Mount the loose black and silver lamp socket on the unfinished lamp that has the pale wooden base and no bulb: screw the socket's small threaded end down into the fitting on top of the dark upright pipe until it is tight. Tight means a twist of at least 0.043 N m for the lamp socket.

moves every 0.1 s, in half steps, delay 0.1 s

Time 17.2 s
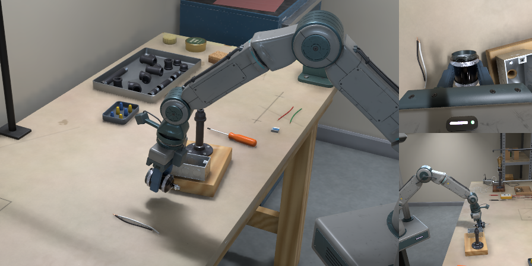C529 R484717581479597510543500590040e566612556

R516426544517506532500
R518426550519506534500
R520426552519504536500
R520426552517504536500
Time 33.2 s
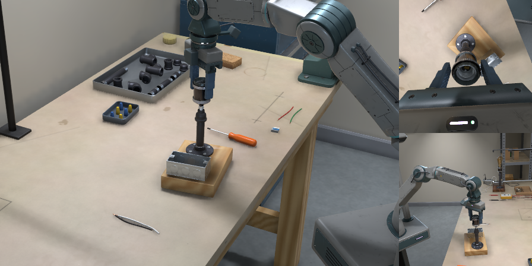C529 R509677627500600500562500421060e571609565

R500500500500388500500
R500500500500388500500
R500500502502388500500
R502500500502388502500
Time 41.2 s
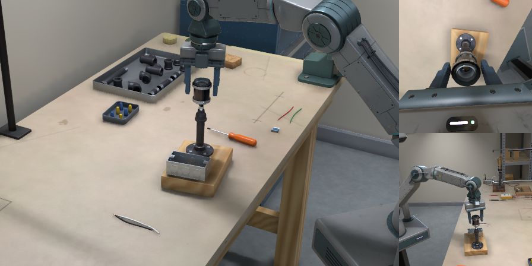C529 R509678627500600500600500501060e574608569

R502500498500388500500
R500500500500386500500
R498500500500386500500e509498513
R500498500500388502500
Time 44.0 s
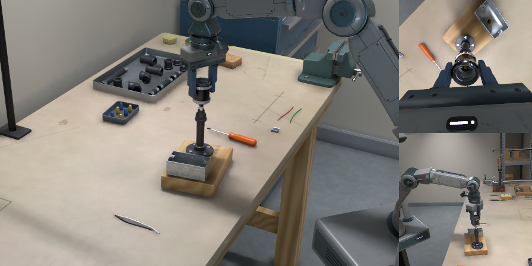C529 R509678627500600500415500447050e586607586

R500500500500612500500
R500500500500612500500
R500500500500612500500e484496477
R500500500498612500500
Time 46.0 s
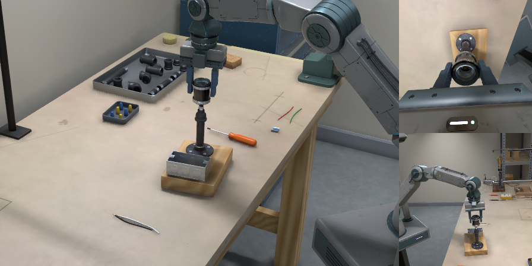C529 R509678627500600500593500464050e573608567

R500500502498614500500e482512480
R500500502500614500500
R500500502500612498500
R500500502498612498500
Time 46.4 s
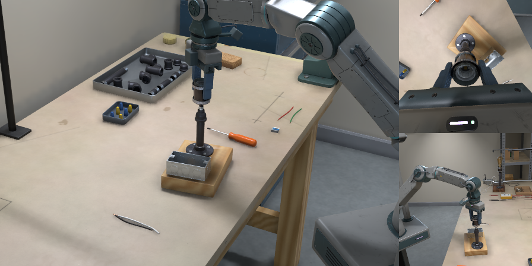C529 R509678627500600500537500407050e570610563

R500500502498612500500
R500500502500612500500
R500500502500608500500
R500500502498572500500
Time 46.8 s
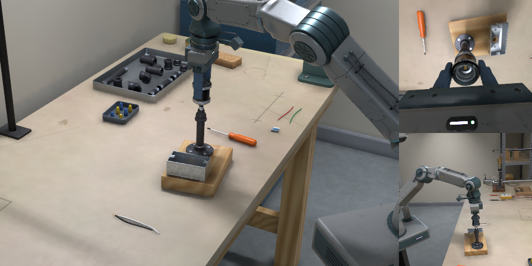C529 R509678627500600500458500409050e567612560

hold
R500500502500504500500
hold
R500500502500500500510
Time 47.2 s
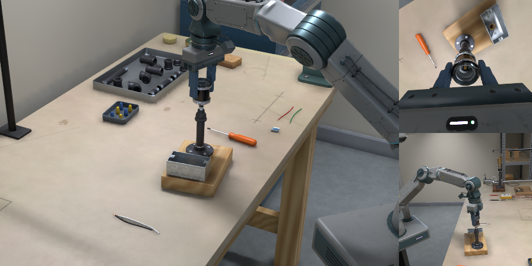C529 R509678627500600501431500427050e565613559

hold
hold
hold
R500500498500494500500
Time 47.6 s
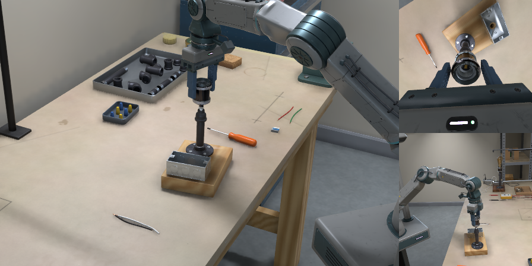C529 R509678627500600501431500427060e565613559

R500500500500458500500
R500500500500416500500e509494509
R502498500500392500500
R502498500500388502500
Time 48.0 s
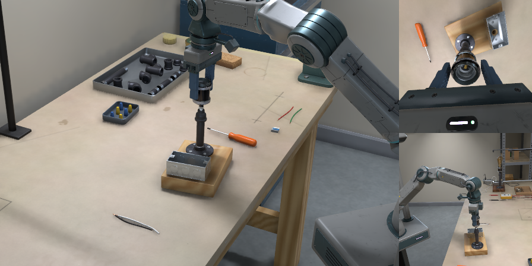C529 R509678627500600500456500410060e566612560

R502498500502388502500
R502500500502388502500
R500500498500388500500
R500500500500388500500
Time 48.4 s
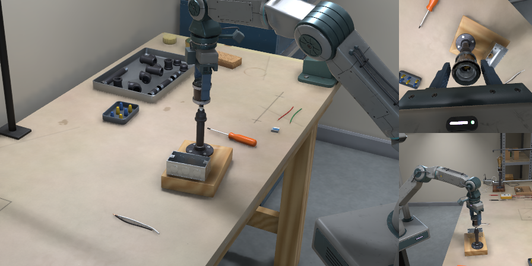C529 R509678627499600500535500406060e570609563

R500500502500388502500
R500498500502388502500
R500500500502388500500e511496511
R500500500500386500500
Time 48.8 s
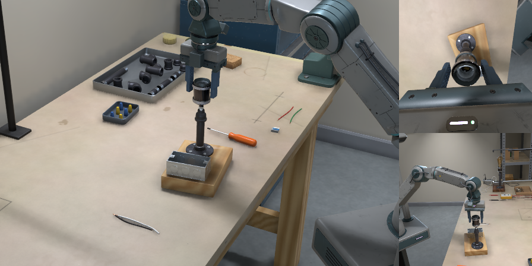C529 R509678627500600500592500461060e573608568

R500500500500386500500
R502498500500388502500
R502500498500388502500
R500500500502388500500
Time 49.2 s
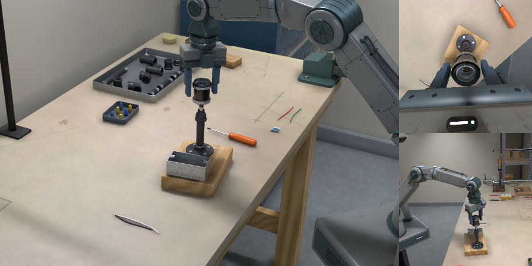C529 R509678627500600500591500541060e576607571

R500500500502388500500
R500500500500388502500
R502500500500388502500
R502500500500388500500e509498513
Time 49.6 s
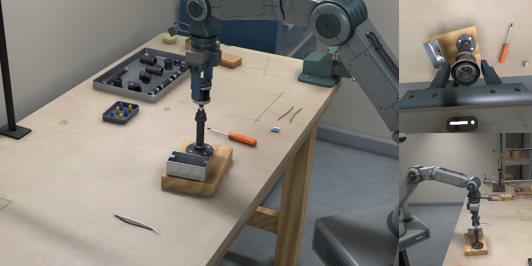C529 R509678627500600500532500595060e579606575

R500500500500388500500
R500500500500388500500
R500500500502388502500
R500498500502388502500
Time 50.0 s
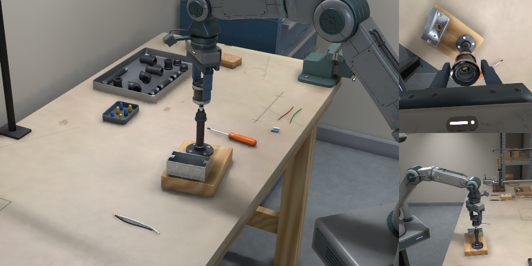C529 R509678627501600500453501588060e581606578

R500498498500388500500
R502500500500388500500
R500502502500388502500
R502500500500388502500
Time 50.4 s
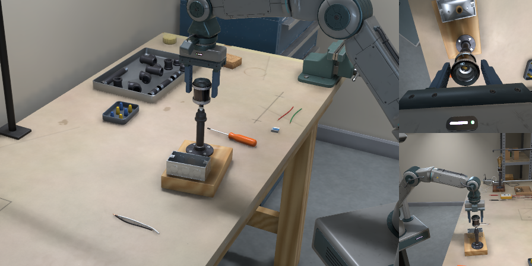C529 R509678627500600500404500527060e584606582

R500500500500388500500e509504513
R500500500500392500500
R500500500500428500500
R502500500500470500500
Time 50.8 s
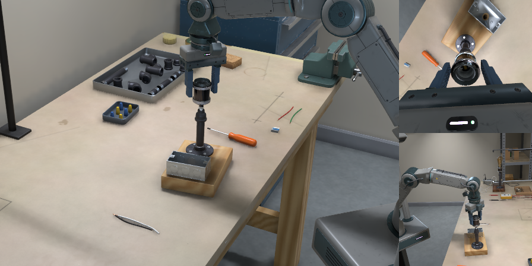C529 R509678627500600500414500449060e586607586

hold
hold
R500498500500502500488
hold
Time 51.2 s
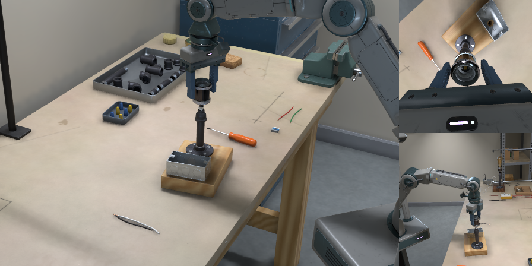C529 R509678627500600500422500438060e586607587

R500500500
hold
R500500500500504500500
R500500500500540500500
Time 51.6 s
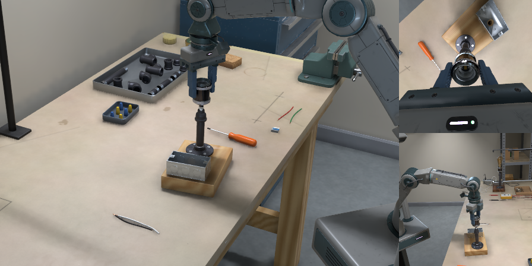C529 R509678627500600500421500438050e586607587

R500500500500584500500
R500500500500608500500
R500500500500612500500
R500500500500612500500
